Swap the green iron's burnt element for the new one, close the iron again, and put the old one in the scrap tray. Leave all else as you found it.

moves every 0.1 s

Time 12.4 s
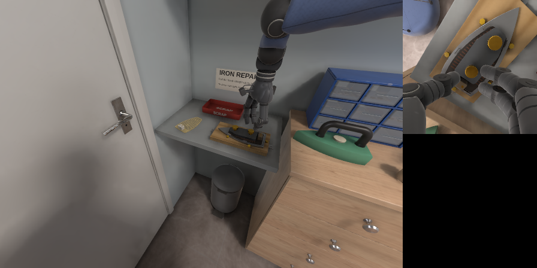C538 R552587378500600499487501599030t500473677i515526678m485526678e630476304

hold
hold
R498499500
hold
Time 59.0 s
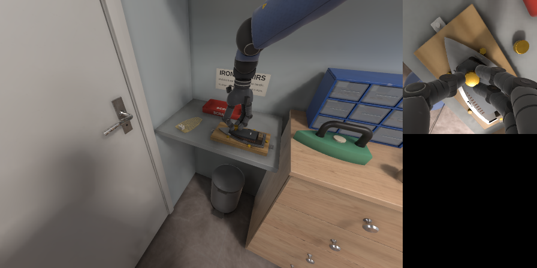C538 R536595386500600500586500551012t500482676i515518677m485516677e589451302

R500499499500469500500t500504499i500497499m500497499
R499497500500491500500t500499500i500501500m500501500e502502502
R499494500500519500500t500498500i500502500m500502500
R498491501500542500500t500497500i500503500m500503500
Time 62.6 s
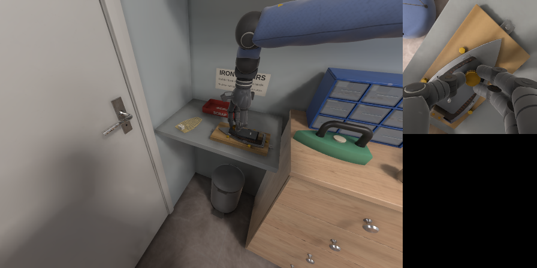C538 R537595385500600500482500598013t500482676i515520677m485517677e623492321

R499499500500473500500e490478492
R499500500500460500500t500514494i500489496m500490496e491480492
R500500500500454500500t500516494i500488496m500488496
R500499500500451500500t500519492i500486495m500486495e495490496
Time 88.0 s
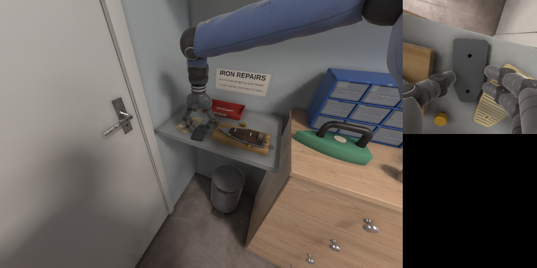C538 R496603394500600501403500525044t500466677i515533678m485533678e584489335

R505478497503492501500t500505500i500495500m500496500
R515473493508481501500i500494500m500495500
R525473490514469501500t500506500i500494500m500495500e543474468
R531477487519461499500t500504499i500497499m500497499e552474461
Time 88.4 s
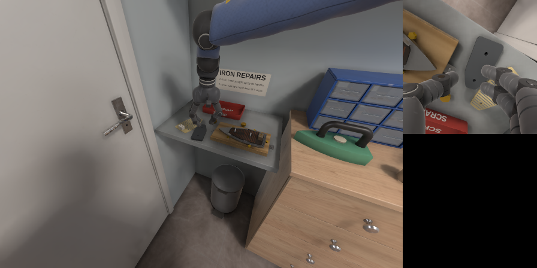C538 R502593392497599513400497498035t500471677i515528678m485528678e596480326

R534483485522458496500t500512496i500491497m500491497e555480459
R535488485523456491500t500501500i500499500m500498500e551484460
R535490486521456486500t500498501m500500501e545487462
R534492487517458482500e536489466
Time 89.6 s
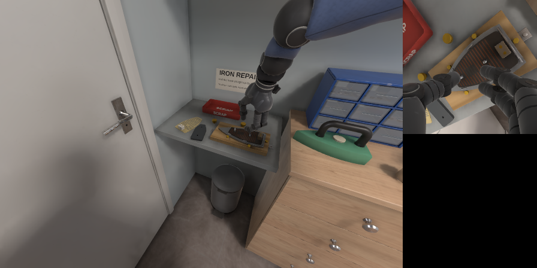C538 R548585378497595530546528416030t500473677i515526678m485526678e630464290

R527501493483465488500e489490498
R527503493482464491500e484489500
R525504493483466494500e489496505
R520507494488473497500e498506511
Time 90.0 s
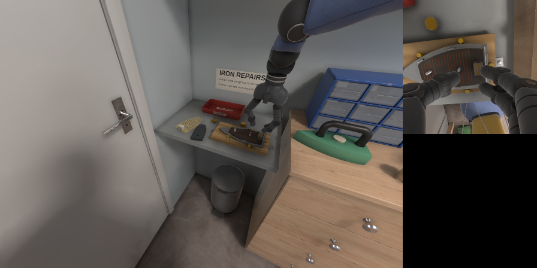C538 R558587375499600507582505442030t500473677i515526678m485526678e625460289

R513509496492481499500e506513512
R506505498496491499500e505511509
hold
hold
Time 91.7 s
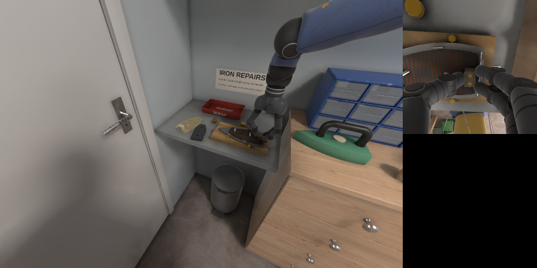C538 R562598374500600500590500457014t500481676i515518678m485518677e628468296

R499493499501500501500
R499489499501500502500i500480492m500480492
R499486499502500503500
R499486499502500503500
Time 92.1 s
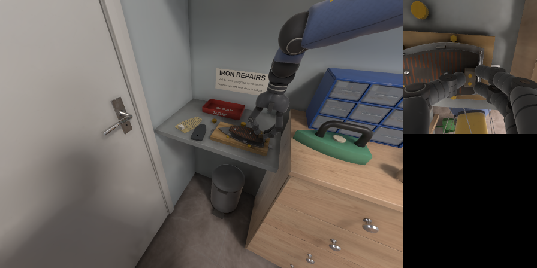C538 R562594374497600501590503457013t500482676i515517678m485517677e631467293

R499486499501500503500
R499487499501500503500e506498492
R499492500e503498495
Re502501499
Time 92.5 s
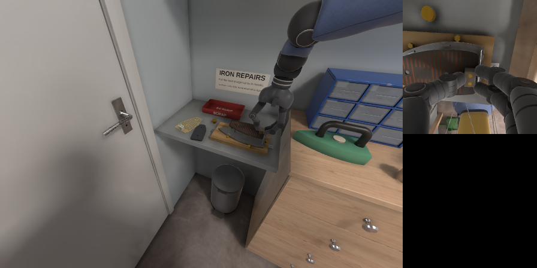C538 R562590374493600503590507457013t500482676i515517678m485517677e633466289

hold
hold
R502488506500505500500
R506479515499511499500
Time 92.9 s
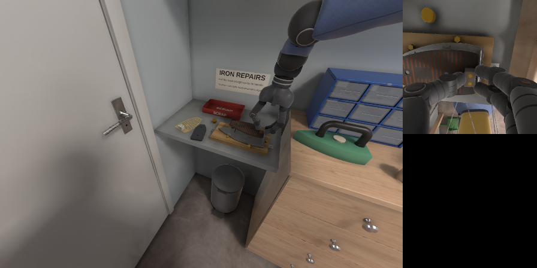C538 R563588376493600503589507454013t500482676i515517678m485517677e633466289

R512481529498521498500
R517489541497531498500
R520500548497535498500
R520510548497535497500e482518535
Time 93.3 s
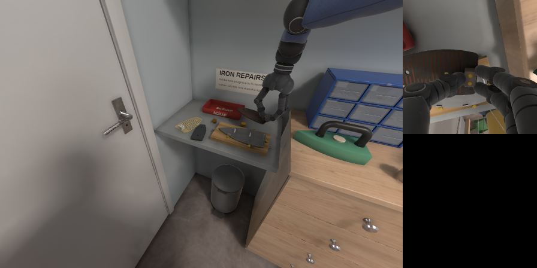C538 R570584392496600501563503422013t500482676i515517678m485517677e628468298

R518522542498532497500e484522536
R515531535499527496500
R510535523500518497500
R504534512501509498500
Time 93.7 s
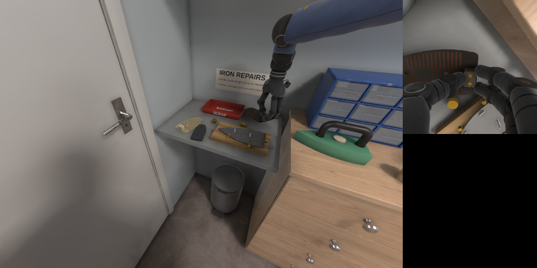C538 R577596407499600497528498404013t500482676i515517678m485517677e622478311

R501526504502504499500
R499517500t500519492i500485494m500485495e508518508
R499507499t500506497i500495498m500495498e506513505
R499501499t500499500i500501500m500501500e502507504
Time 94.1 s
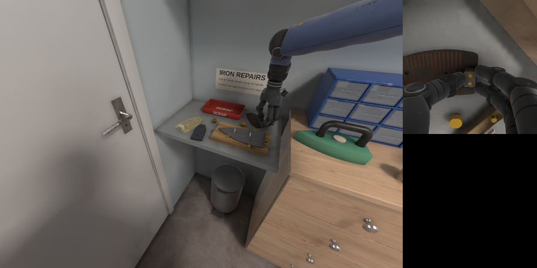C538 R578605408500600499524499403013t500482676i515517678m485518677e625485314

Rt500498500i500502500m500502500
Rt500497500i500503500m500503500
Rt500496500i500504500m500504500
Rt500495500i500505500m500505500
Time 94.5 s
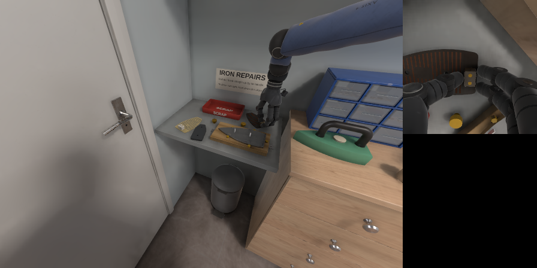C538 R578605409500600499525499403022t500477676i515521678m485522678e625485314

hold
hold
R499498499
Rt500499500
hold
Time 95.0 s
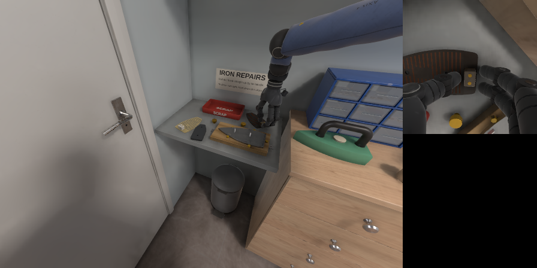C538 R578605408500600499525499403028t500474676i515525678m485525678e625485314

hold
R498486499
R495474499501501500500t500499500i500502500m500501500
R482470498506504499500
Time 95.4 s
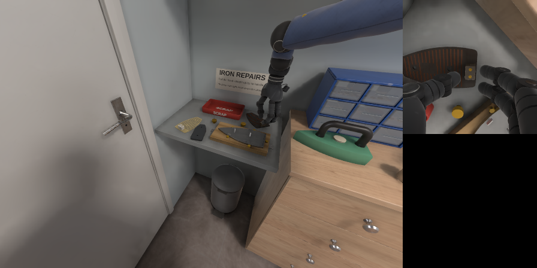C538 R576598408500600501523501403029t500473676i515525678m485525678e625482312

R468474496511508499500i500501500
R457479495517511501500
R450484495521513503500e513497487
R446488494522513506500e510500492
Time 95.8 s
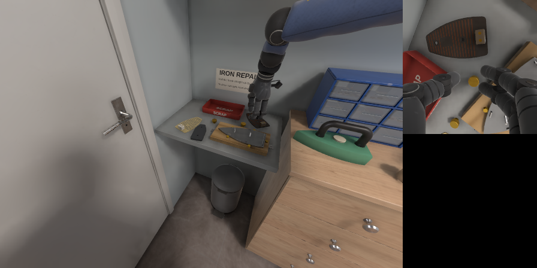C538 R560590407501597523509523403031t500473676i515526678m485526678e628478307

R443490494520513508500e505503498
R444493495517513510500e500505505
R444495495514512511500e494506510
R444496496509511512500e488506515
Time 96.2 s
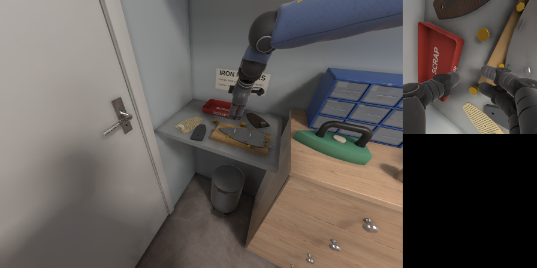C538 R533587406495587549483548414031t500473676i515526678m485526678e626478308

R445498496503511513500e481507519
R444498497497511512500e474505522
R444498497492511510500
R443499498488512508500
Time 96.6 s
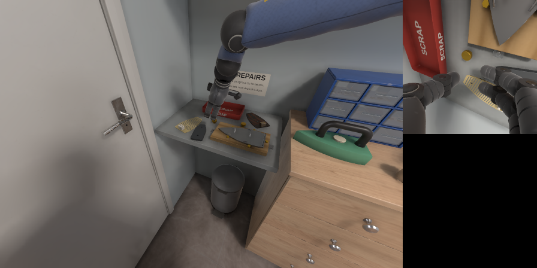C538 R509586404489589545461537416031t500473676i515526678m485526678e614479318

R444500498484513505500
R444501499480513502500e437505530
R444503500478513500500e430509531
R447505499480512498500e429518531
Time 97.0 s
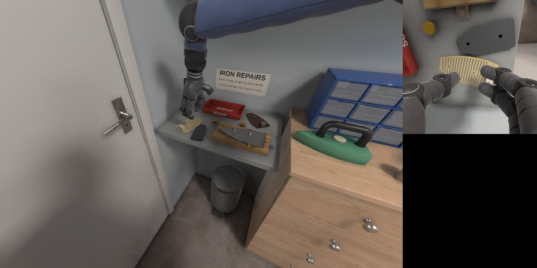C538 R488587404492597522445514418031t500473676i515526678m485526678e587482330

R453508499482512496500
R463511498486510496500e436511515
R473512498491506496500e449501505
R486508498496503498500e470499502
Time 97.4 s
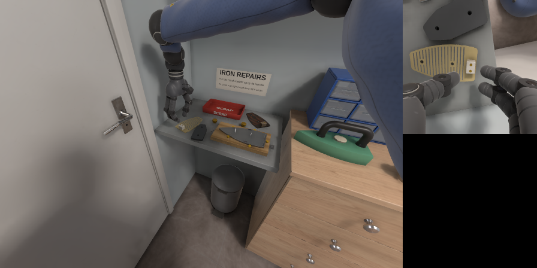C538 R473592402499600501434500425031t500473676i515526678m485526678e561486336

R495502499
hold
R501499499501500500500
hold
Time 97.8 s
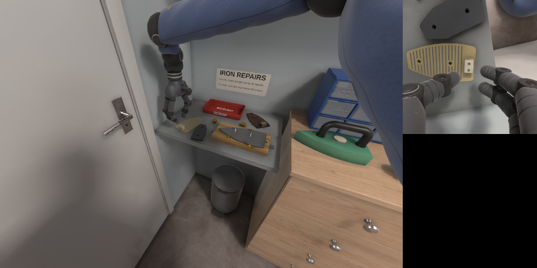C538 R471593402500600500433500426031t500473676i515526678m485526678e558486337

hold
R502505499
R505512498
R504517497
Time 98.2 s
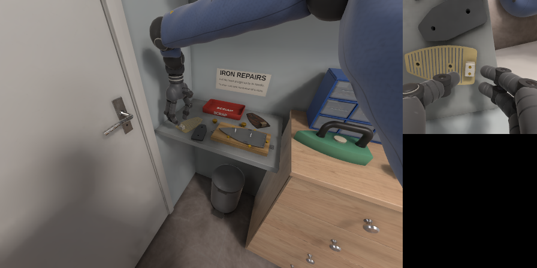C538 R473597402500600500433500426031t500473676i515526678m485526678e560487338

R502518497
R500517498
R500515500t500502500i500498500m500498500
R500510499t500510500i500489500m500490500
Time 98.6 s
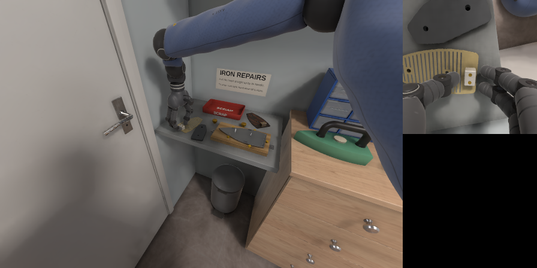C538 R473604402500600500433500426030t500473676i515526678m485526678e561492340

R499503499t500504499i500497499m500497499
R499499499t500501500i500499500m500499500
Rt500504500i500495500m500496500
Rt500503501i500496501m500497501
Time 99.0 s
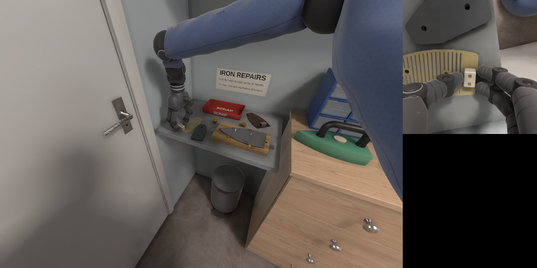C538 R473605402500600500433500426018t500479676i515519678m485520678e561492340

Rt500504500i500495500m500496500
Ri500497499
Rt500513495i500490496m500491497
R500500500t500522490i500483493m500483493
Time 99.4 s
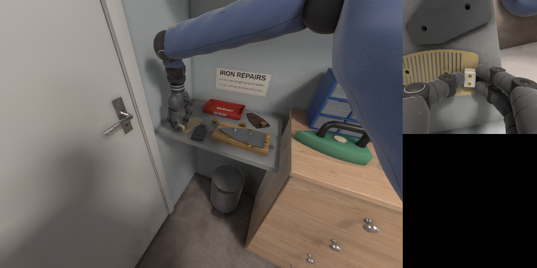C538 R473605402500600500433500426014t500481676i515518678m485518678e561492340

Rt500526487i500480491m500480491
Rt500524488m500481492
Rt500525488i500479491m500480492
R500499499
hold
R500496499
R499489499
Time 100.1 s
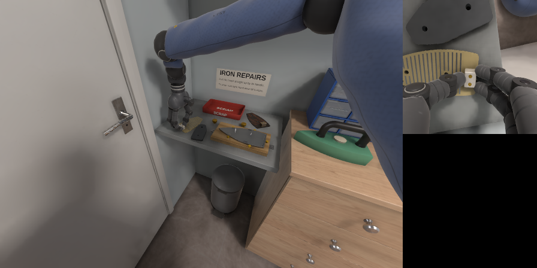C538 R473605402500600500433500426012t500482676i515517678m485517677e562492340

R503480498500497500500
R514472494500491500500e509480488
R526470490500485500500e520474483
R539472487500477500500
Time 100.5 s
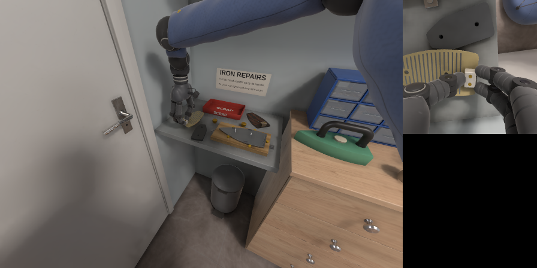C538 R479595400500600500443500418012t500482676i515517678m485517677e567483335

R547478485500472500500
R551484484500470499500
R551488483499469499500e538478475
R551490483499469499500e537480474
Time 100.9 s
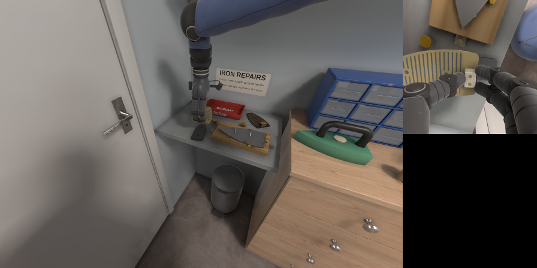C538 R501588393500600501484501401012t500482676i515517678m485517677e584473324

R551491483499469499500e537483474
R551494483499468499500e536485473
R551496483500468499500e535486472
R551497483500469499500e534487472
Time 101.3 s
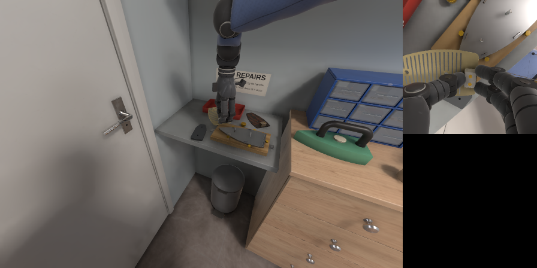C538 R524585386500600501532501405012t500482676i515517678m485517677e601465312

R552498483499469499500e532489472
R551500483499468499500e530491472
R550503483499469499500e529493472
R549505483499470499500e528495474
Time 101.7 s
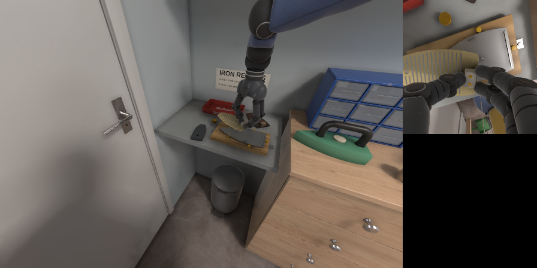C538 R544586380501600501568500427012t500482676i515517678m485517677e615461299

R544508485499473499500e528501480
R532510489500479499500e528511490
R519511493500487499500e523516499
R507506497e512511503
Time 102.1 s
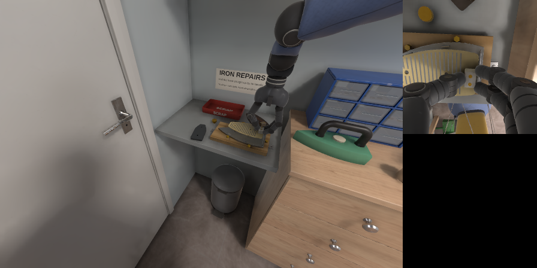C538 R562591375501600501590499456012t500482676i515517678m485517677e626464293

R500500499e503504502
R498498499500500500500e500501502
Re501502501
hold
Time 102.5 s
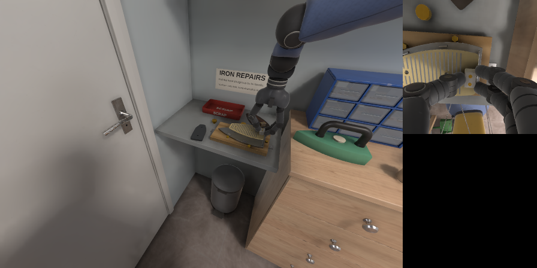C538 R562591374501600501590499457012t500482676i515517678m485517677e627464293

R499501500
R497504499
R497506499
R498507499
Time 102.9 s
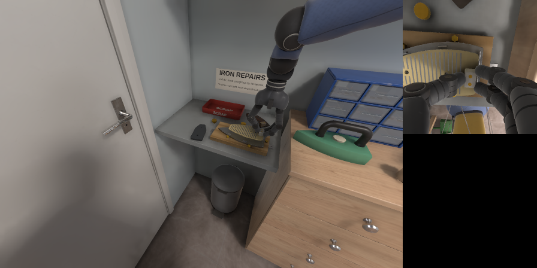C538 R562593374501600501590499457012t500482676i515517678m485517677e627465294

R499505499
R499502499
hold
hold
hold
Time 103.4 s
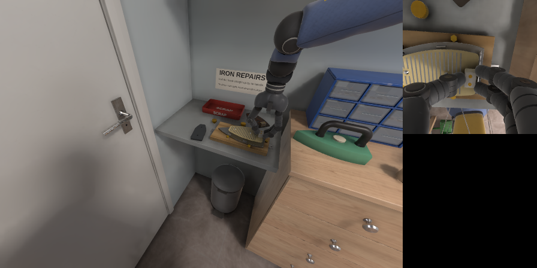C538 R562595374501600501590499457012t500482676i515517678m485517677e628466295

hold
hold
R498498499
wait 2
R499502500
R499505500
R499507499
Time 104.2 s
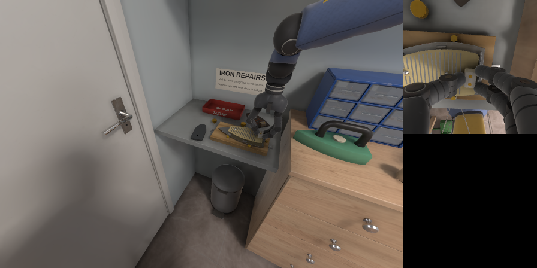C538 R562596374501600501590499457012t500482676i515517678m485517677e628467296

R499506499t500519492i500484494m500485494
Rt500506497i500494498m500495498
Rt500499500i500501500m500501500
Rt500498500i500502500m500502500
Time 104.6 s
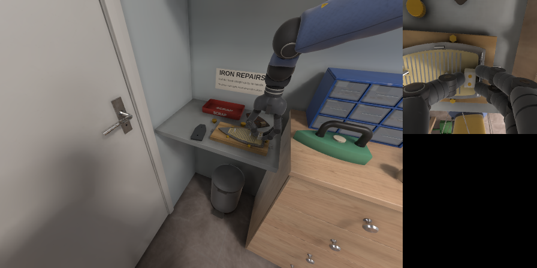C538 R562598374501600501590499457015t500481676i515518678m485518678e628468296

Rt500498500i500503500m500503500
Rt500497500i500504500m500504500
Rt500495500i500505500m500505500
hold
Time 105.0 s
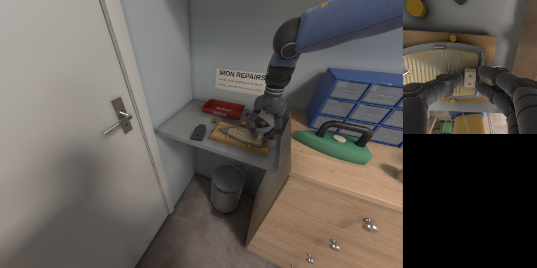C538 R562598374501600501590500457024t500476676i515523678m485523678e628468296

R498497499
R498489499
R497481500501502500500t500495500i500505500m500504500
R491480501504510500500t500489500i500511500m500511500
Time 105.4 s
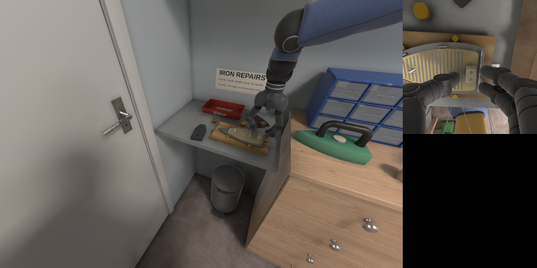C538 R561593375501600502589500454032t500472676i515527678m485526678e628466295

R485483503507518501500
R478488505512526503500e520519503
R473491506516533505500e525527507
R472494506517535509500e518520505
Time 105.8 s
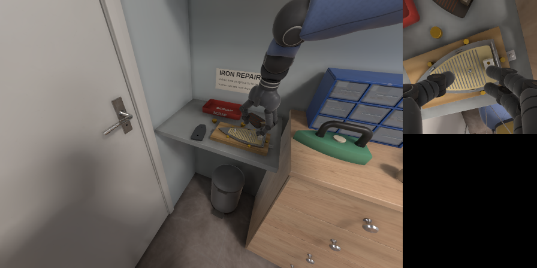C538 R551588377499598521562517423049t500464676i515535678m485535678e634471295

R470495506517535512500e509511503
R470496505515535514500
R470497506513535517500
R469498507511535519500e498510512
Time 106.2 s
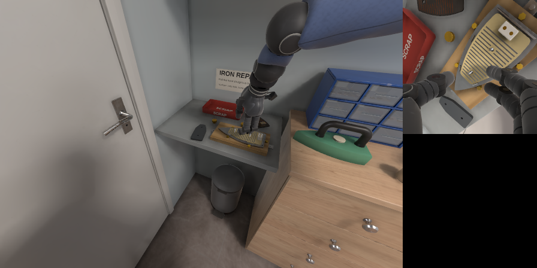C538 R539587381495590543509543410049t500463676i515535678m485536678e635475298

R468499508507536521500e492508515
R467498509503536523500e489509518
R466499510498537523500e485510522
R464500510493539523500e480511526
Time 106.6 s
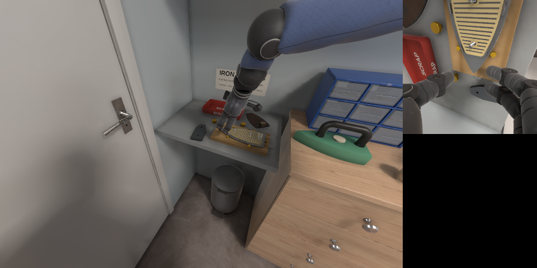C538 R524587385491588547447536423049t500463676i515535678m485536678e629478306

R463501511488540521500e473511530
R464502512483541518500e467511532
R463503512480542514500e459512534
R465505512479542509500e452514536
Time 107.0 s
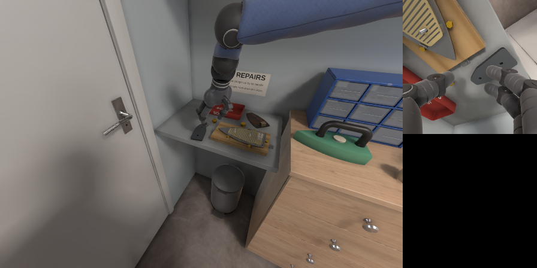C538 R509588390493596528406503467049t500463676i515535678m485536678e613481319

R466506512479540505500e446511534
R468508511480538502500e438499525
R473511508484532499500e443496518
R481513505490523498500e459501513
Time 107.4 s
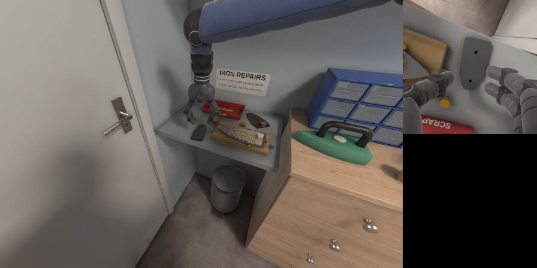C538 R498592393499600504401498515049t500463676i515535678m485536678e589482330

R490511503495513499500e478502507
Re491502503
hold
hold
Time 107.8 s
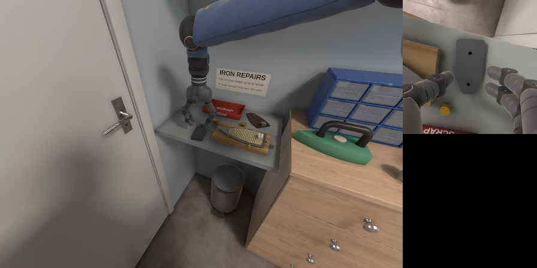C538 R496595394500600500403500526049t500463676i515535678m485536678e583482332

R499499499
R499505499
R498515499
R498520499
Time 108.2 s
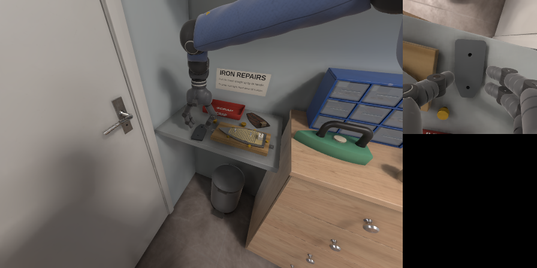C538 R496598394500600500403500526049t500463676i515535678m485536678e584484333

R499518500
R499512499t500508500i500492500m500492500
R499505499t500511500i500488500m500489500
Rt500511500i500488500m500488500
